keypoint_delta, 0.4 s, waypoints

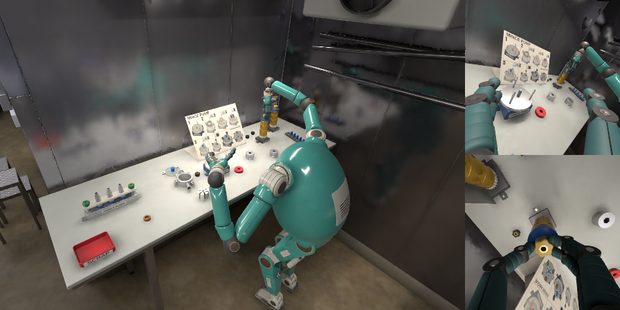R 267 752 1755, -1 100 0, 25 0 -97, 21, tips 0 -20 146, 12 18 147, -12 19 148. L -32 722 1149, 5 7 100, 91 -41 -2, 126, tips 0 75 145, 12 -74 147, -12 -74 147. Base. Camera 960, 2 53 85, 100 -4 0

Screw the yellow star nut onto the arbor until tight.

R500501499523499483475499522t500517492i500490495m500487494 B500500500
